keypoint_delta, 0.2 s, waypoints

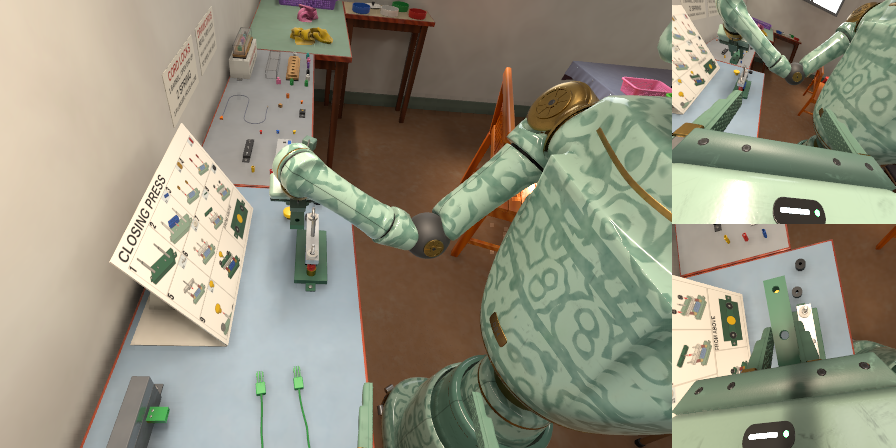R -32 558 642, -3 82 57, 100 0 6, 30. L 139 424 160, 10 18 98, 99 -10 -9, 110. Base. Camera 738, 7 70 72, 100 -10 0

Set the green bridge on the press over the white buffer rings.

R492506487506499501494499499 L500500500501500500501500500 B500500500
